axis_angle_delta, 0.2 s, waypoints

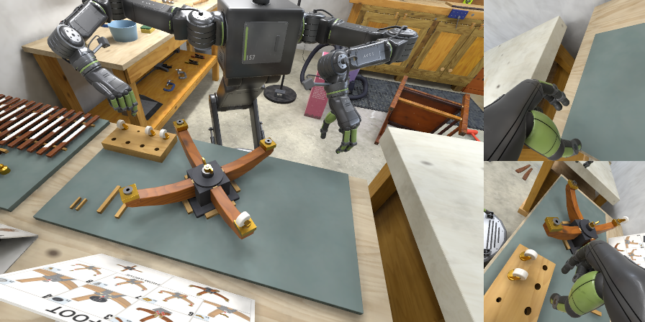R 222 -503 945, 0 1 -100, 57 82 1, 22, tips 15 21 125, 15 73 126, 6 43 74, -10 40 66, -21 39 59. L 500 101 943, 0 0 -100, -97 -26 0, 56, tips 15 -12 125, 24 -82 125, 7 -83 125, -10 -40 66, -21 -39 59. Base. Camera 922 -345 1385, -65 24 -72, 28 96 7

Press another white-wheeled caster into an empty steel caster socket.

right position: -3.7 -2.2 -3.0; rotation: 0.00 0.00 1.00 2.0; gripper: 2.2; thumb: 0.0 0.0 0.0; index: 0.0 -0.1 0.0; middle: 0.0 0.0 0.0; ring: 0.0 0.0 0.0; little: 0.0 0.1 0.0
left position: 0.0 0.0 0.0; gripper: 5.6; thumb: 0.0 0.0 0.0; index: 0.0 -0.1 0.0; middle: 0.0 0.0 0.0; ring: 0.0 0.0 0.0; little: 0.0 0.0 -0.1
base: 0.0 0.0 0.0
